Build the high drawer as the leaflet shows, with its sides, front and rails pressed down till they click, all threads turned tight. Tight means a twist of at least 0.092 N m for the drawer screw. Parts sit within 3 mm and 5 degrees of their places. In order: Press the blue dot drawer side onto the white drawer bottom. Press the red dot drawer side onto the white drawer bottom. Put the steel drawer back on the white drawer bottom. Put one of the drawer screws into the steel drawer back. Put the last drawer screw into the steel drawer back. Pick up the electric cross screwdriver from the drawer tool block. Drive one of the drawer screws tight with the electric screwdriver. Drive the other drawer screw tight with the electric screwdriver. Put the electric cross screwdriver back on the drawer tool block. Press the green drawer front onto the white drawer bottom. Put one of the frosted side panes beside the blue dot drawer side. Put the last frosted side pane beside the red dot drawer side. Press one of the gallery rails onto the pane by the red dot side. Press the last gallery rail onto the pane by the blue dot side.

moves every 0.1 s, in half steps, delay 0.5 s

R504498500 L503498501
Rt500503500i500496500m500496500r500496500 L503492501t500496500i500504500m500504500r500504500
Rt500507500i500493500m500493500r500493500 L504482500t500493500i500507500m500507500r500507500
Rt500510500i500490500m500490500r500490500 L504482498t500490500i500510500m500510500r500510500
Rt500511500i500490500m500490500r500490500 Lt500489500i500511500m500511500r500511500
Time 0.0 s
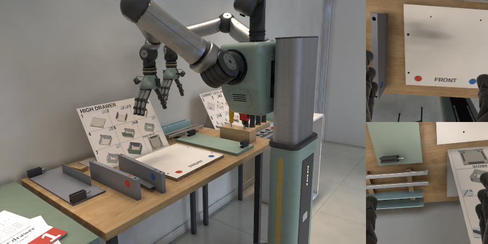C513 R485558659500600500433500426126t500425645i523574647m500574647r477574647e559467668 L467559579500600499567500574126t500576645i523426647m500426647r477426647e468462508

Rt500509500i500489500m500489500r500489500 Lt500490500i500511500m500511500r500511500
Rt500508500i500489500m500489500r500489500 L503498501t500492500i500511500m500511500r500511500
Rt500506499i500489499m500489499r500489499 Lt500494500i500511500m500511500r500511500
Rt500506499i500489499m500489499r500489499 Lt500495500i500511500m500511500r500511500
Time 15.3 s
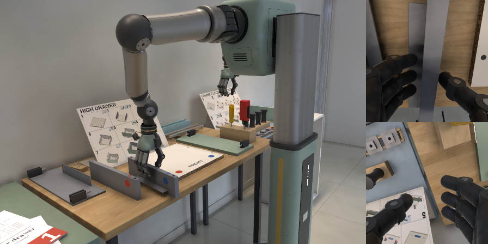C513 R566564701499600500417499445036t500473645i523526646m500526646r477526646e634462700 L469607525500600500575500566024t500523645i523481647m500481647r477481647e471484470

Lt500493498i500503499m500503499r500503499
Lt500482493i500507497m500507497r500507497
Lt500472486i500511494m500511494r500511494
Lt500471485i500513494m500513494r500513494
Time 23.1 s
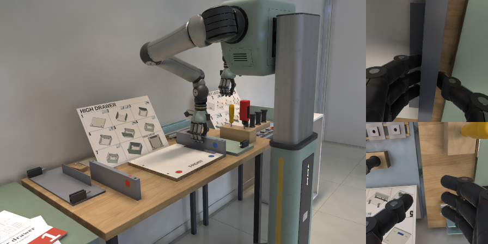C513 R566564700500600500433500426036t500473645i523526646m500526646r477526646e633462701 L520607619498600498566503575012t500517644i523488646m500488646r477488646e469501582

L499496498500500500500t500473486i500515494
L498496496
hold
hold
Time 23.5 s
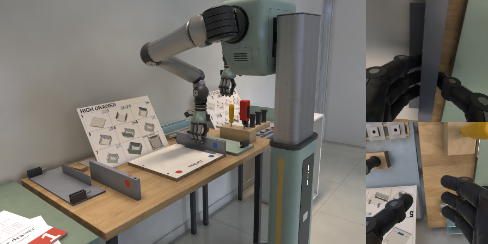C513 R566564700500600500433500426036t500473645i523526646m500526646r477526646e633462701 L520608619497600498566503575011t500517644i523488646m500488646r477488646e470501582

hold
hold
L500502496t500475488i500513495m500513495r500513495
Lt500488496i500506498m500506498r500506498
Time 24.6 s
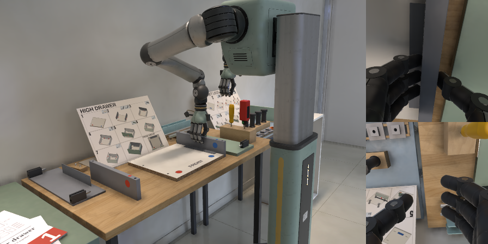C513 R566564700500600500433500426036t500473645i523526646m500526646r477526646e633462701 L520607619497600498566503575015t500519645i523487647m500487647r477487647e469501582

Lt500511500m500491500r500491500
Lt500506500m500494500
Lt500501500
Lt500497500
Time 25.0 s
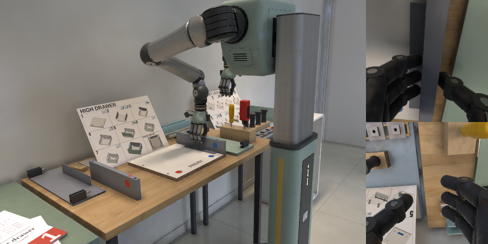C513 R566564701500600500433500426036t500473645i523526646m500526646r477526646e633462701 L520608618497600498566503575019t500521645i523484647m500484646r477484646e469501582

Lt500497500r500499500
hold
hold
hold
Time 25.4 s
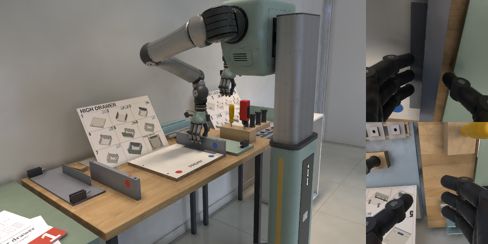C513 R566564700500600500433500426036t500473645i523526646m500526646r477526646e633462701 L520608618497600498566503575035t500528645i523475647m500475647r477476646e469501582

hold
R501464497500486500500 L501448497t500501500i500499500m500499500r500499500
R501430497500470500500 L496402495e484420507
R501416497500464500500 L467414475e466412483
R500424496500468500500 L436454452m500499500e451444445
R498452496500480500500 L410480438
R497482497 L398494430
L397500428
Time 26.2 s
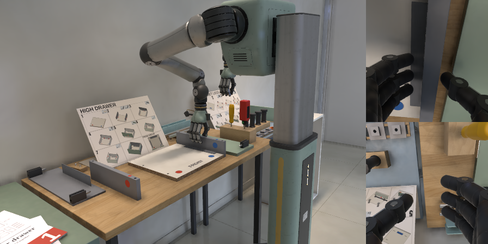C513 R566559701500600500439500421036t500473645i523526646m500526646r477526646e635460700 L520600619498600498566503575034t500527645i523475647m500475647r477475646e467493583

L398498430502500499500e457494377
L400498429e464490373
L402498428
L399498427500502500500
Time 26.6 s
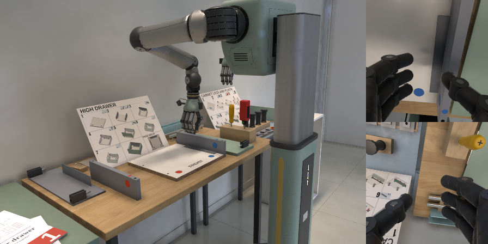C513 R566546700499600500455499411036t500473645i523526646m500526646r477526646e637456698 L505591608497600498566503575036t500528645i523474647m500474647r477474647e456484566

L397498428
L401498431501500497500
L400498429
R501498497 L400498429
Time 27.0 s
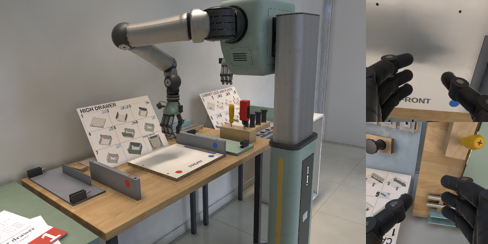C513 R566547701500600500455499411036t500473645i523526646m500526646r477526646e637457698 L483591594498600499566502575036t500528645i523474647m500474647r477474647e448481539

L402498430e511486438
L401498431
L401498433501502502500
L400498429
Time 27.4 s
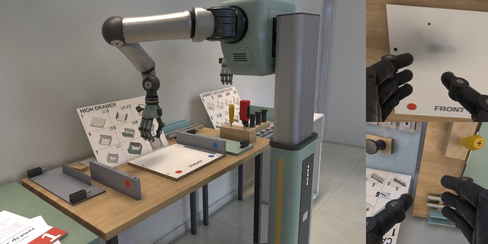C513 R566547701500600500455500411036t500473645i523526646m500526646r477526646e637457698 L461591579500600499567501575036t500528645i523474647m500474647r477474647e448479516

L409498436500500500500
L443498458
L483498486
hold
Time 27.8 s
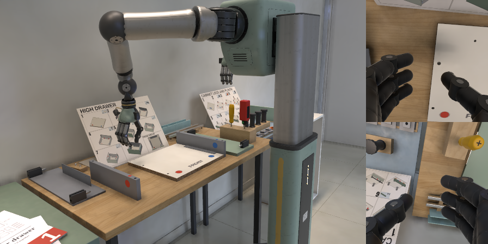C513 R566546700500600500455500411036t500473645i523526646m500526646r477526646e637457698 L438591564500600499567501574036t500528645i523474647m500474647r477474647e451477503

hold
hold
hold
R503498501 L505498502
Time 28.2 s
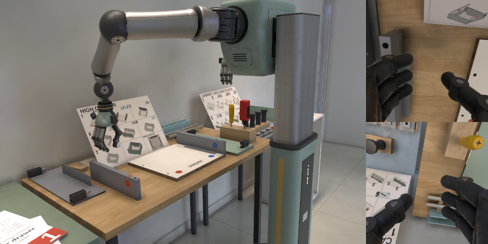C513 R565546700500600500455500411036t500473645i523526646m500526646r477526646e637457698 L423591553500600500567500574036t500528645i523474647m500474647r477474647e452477499

R503500501
hold
hold
hold
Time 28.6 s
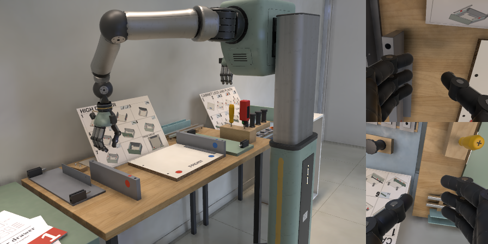C513 R566546700500600500455500411036t500473645i523526646m500526646r477526646e637457698 L423591553500600499567501574036t500528645i523474647m500474647r477474647e452477499

B497502500
B488508500
B476516500
B464524500
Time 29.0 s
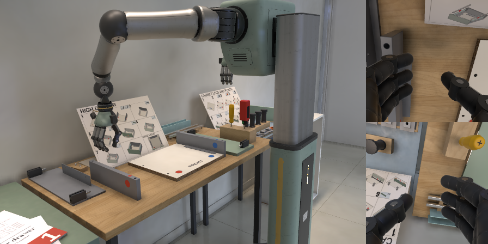C513 R566547701500600500455500411036t500473645i523526646m500526646r477526646e637457698 L423591554500600499567501574036t500528645i523474647m500474647r477474647e452477499

B457529500
B455530500
B461526500
B471520500
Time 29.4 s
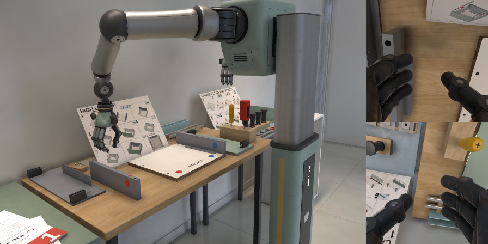C513 R567548697500600499455499411036t500473645i523526646m500526646r477526646e639457692 L425591549500600499567501574036t500528645i523474647m500474647r477474647e454477493

B482512500
hold
hold
hold
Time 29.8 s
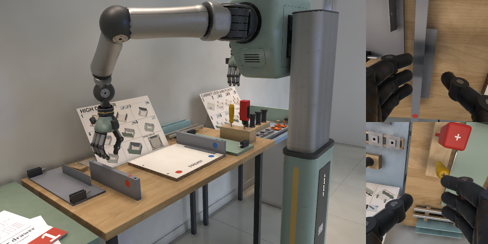C513 R574545672499600501455500411036t500473645i523526646m500526646r477526646e644457671 L431591525500600500567500574036t500528645i523474647m500474647r477474647e460477472

hold
hold
hold
hold
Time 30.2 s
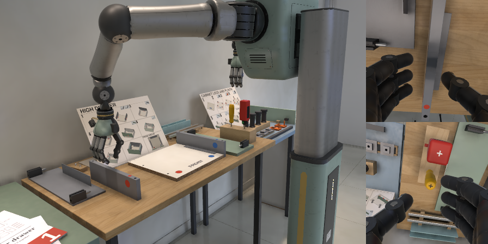C513 R574547669500600500455500411036t500473645i523526646m500526646r477526646e645457666 L432591522500600499567501574036t500528645i523474647m500474647r477474647e461477468

hold
hold
hold
L509526496
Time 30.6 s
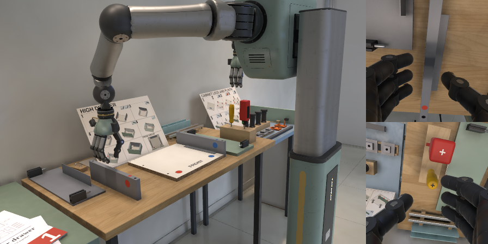C513 R575546668500600500455500411036t500473645i523526646m500526646r477526646e646457666 L432591521500600499567501574036t500528645i523474647m500474647r477474647e461477467

L515552495502502499500
L512556497
L504546500
L502542499
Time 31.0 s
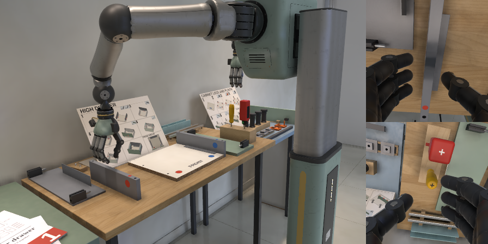C513 R574547669500600500455500411036t500473645i523526646m500526646r477526646e645457666 L432591522500600499567501574036t500528645i523474647m500474647r477474647e461477467

L502536499
L504520498
hold
hold
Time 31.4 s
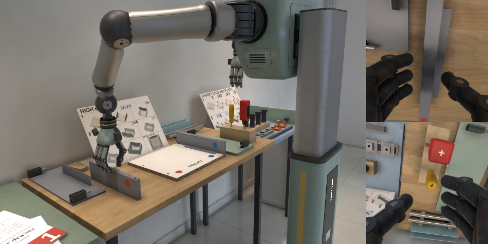C513 R574547668500600500455500411036t500473645i523526646m500526646r477526646e646457666 L434602521501600500568500574036t500528645i523474647m500474647r477474647e460482470

L502498499
hold
hold
hold
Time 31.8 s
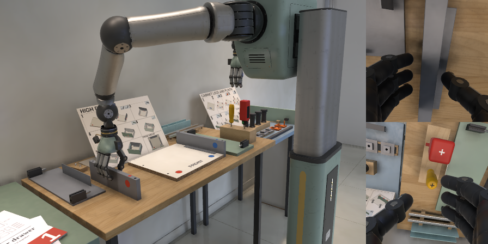C513 R574547669500600500455500411036t500473645i523526646m500526646r477526646e646457666 L434608521500600500568500574036t500528645i523474647m500474647r477474647e460485472

L499498498
hold
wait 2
Lt500497500i500503500m500503500r500503500
Lt500495500i500505500m500505500r500505500
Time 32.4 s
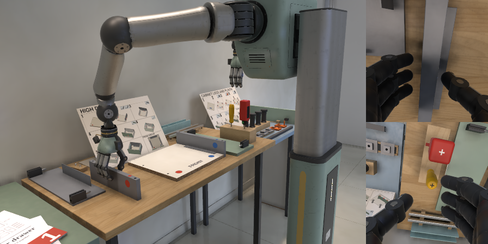C513 R574547669500600500455500411036t500473645i523526646m500526646r477526646e646457666 L434608521500600500568500574036t500528645i523474647m500474647r477474647e460485472

hold
Lt500495500i500505500m500505500r500505500
Lt500495500i500505500m500505500r500505500
Lt500495500i500505500m500505500r500505500
Lt500495500i500505500m500505500r500505500
Lt500495500i500505500m500505500r500505500
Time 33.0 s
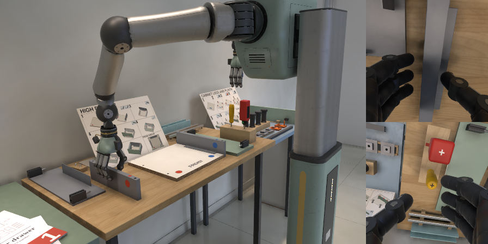C513 R574547669500600500455500411036t500473645i523526646m500526646r477526646e646457666 L434608521500600500568500574030t500525645i523477647m500477647r477477647e460485472

Lt500501500i500505500m500505500r500505500
Lt500501500i500505500m500505500r500505500
Lt500499500i500501500m500501500r500501500
Lt500487495i500504498m500504498r500504498
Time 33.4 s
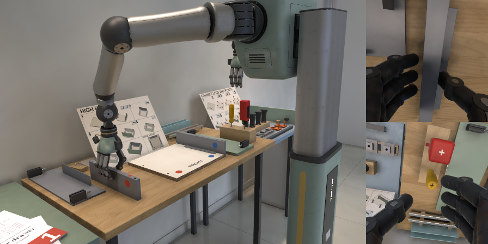C513 R574547669500600500455500411036t500473645i523526646m500526646r477526646e646457666 L434608521500600500568500574020t500520645i523482647m500482647r477482647e460485472

Lt500476490i500508496m500508496r500508496
Lt500470485i500513494m500513494r500514494
Lt500473486i500514494m500514494
Li500515494m500515494r500515494
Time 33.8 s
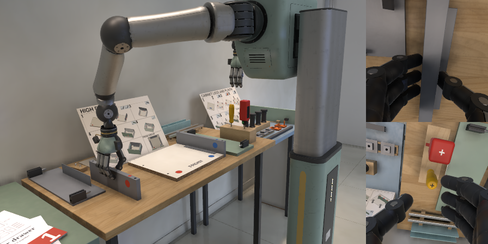C513 R574547669500600500455500411036t500473645i523526646m500526646r477526646e646457666 L434608521500600500568500574016t500520645i523487647m500487647r477487647e460485472

hold
hold
L515468513
L532444532
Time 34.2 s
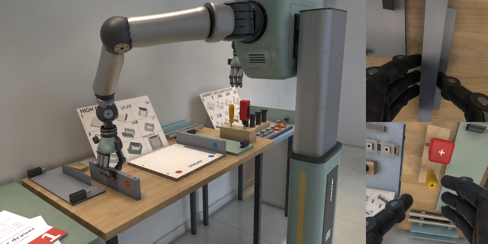C513 R574547669500600500455500411036t500473645i523526646m500526646r477526646e646457666 L434608521500600500568500574012t500516644i523486646m500486646r477486646e460485472

L552454557
L572478577500498500500e487494548
L579490587e484500562
L576494586500498500500e486506570
L576496580500498500500e489512569
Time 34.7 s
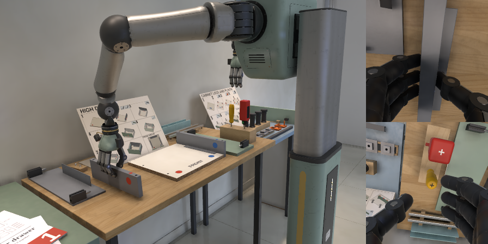C513 R574547668500600500455500411036t500473645i523526646m500526646r477526646e646457666 L436602524500600500568500574012t500516644i523486646m500486646r477486646e460482471

L567494571e492508565
L547496545e496504548
L523494521
L509494505
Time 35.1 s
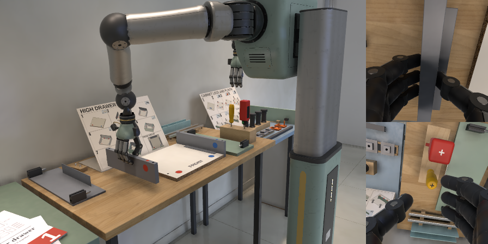C513 R574547669500600500455500411036t500473645i523526646m500526646r477526646e646457666 L452600541500600500567500575012t500516644i523486646m500486646r477486646e457482482

L502496499502500499500
hold
hold
L502496499
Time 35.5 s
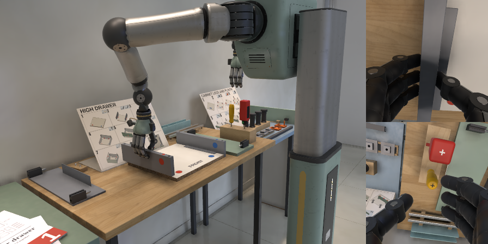C513 R574547669500600500455500411036t500473645i523526646m500526646r477526646e646457666 L462600552500600500566500575012t500516644i523486646m500486646r477486646e456483492

hold
hold
L502500499499500503500
L504506498
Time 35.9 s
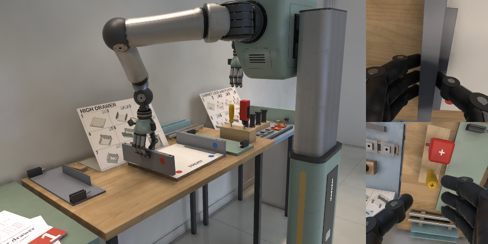C513 R574547669500600500455500411036t500473645i523526646m500526646r477526646e646457666 L462600552500600500566500575012t500516644i523486646m500486646r477486646e456484492

L504508500499500503500
L503506501499498503500
L503506501499498503500
L504506498499500503500
L504506498
L502506499
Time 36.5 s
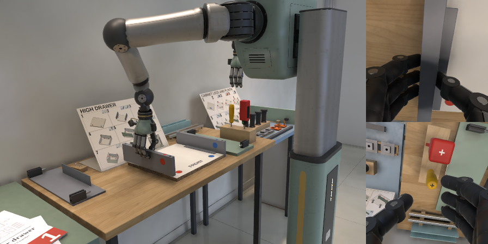C513 R574547669500600500455500411036t500473645i523526646m500526646r477526646e646457666 L463601552499600500566501575012t500516644i523486646m500486646r477486646e456485494

L503504501
L503502501
L503502501
L503502501
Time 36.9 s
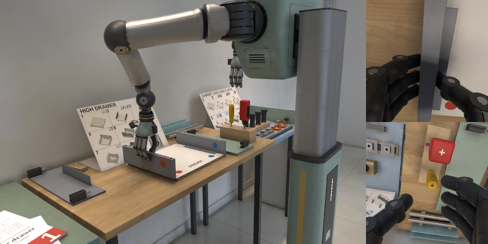C513 R574547669500600500455500411036t500473645i523526646m500526646r477526646e646457666 L463603553497600499566503575012t500516644i523486646m500486646r477486646e456486495

L504504498
L502506499
L502508499
L502506499
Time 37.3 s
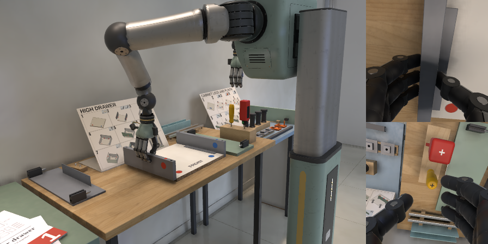C513 R574547669500600500455500411036t500473645i523526646m500526646r477526646e646457666 L463605553497600499566503575012t500516644i523486646m500486646r477486646e456487496

hold
L501496497
hold
hold
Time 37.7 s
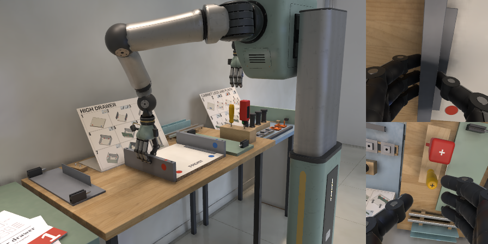C513 R574547669500600500455500411036t500473645i523526646m500526646r477526646e646457666 L464607553497600499566503575012t500516644i523486646m500486646r477486646e456488497

L502496499
hold
hold
L502498499t500475487
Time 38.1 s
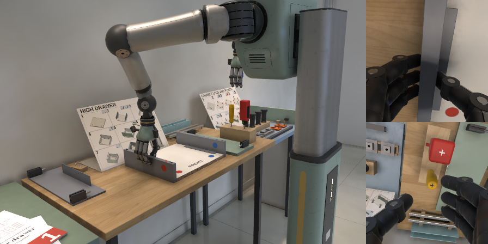C513 R574547669500600500455500411036t500473645i523526646m500526646r477526646e646457666 L464607553497600499566503575012t500516644i523486646m500486646r477486646e456488497

L502502499
L502506499
L501510497
L501514497
L501516497
L499520498
L499522498
L499498498
